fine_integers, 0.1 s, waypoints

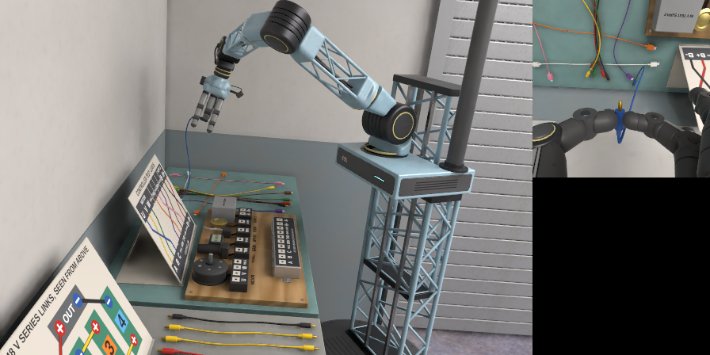R 551 -468 1169, 27 -11 -96, 39 92 0, 5, tips 0 -17 158, 30 95 176, 0 12 160, -30 95 176. Base. Camera 1125 1375 1612, -40 -86 -32, -92 39 8
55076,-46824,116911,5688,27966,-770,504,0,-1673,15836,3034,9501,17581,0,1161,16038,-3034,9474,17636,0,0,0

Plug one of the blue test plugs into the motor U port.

54128,-46038,107361,5942,29230,-473,0,0,-678,15239,3034,9542,17555,0,-240,15227,-3034,9550,17558,84,0,7
